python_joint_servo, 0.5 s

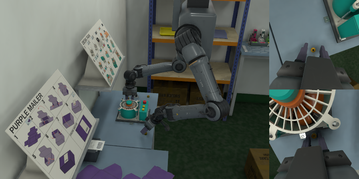R joints -1 -3 -1 83 -46 -78 -44, 389 -116 24, -1 21 -98, 100 0 0, 28. L joints -36 31 -27 111 3 -34 13, 243 171 34, 48 -24 -85, -45 -89 0, 43. Torso joints 602. Base. Camera 101 1527 1134, 13 -85 -51, -99 -15 0
right.servo_j([-0.026, -0.056, -0.021, 1.448, -0.804, -1.362, -0.761])
right.gripper.move(0.028)
left.servo_j([-0.627, 0.537, -0.475, 1.944, 0.046, -0.601, 0.219])
left.gripper.move(0.043)
torso.move(0.602)
base.move(0.000, 0.000, 0.000)

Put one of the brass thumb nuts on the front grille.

right.servo_j([-0.020, -0.039, -0.045, 1.423, -0.783, -1.332, -0.762])
